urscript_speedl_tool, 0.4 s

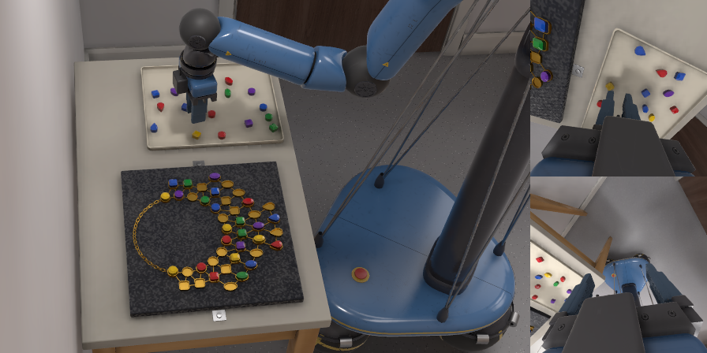R 82 1246 1545, 0 100 0, 44 0 90, 94. L -21 1330 1198, 0 100 -1, -36 1 93, 19. Base. Camera 1387, 7 79 62, 100 -9 0

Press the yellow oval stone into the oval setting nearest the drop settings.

speedl(in_tool([0.000, 0.000, 0.000, 0.00, 0.00, 0.00]), a=5) # right
rq_move(0) # right
speedl(in_tool([-0.114, 0.164, 0.019, -0.02, 0.00, 0.04]), a=5) # left
rq_move(204) # left
set_base([0.000, 0.000, 0.000])
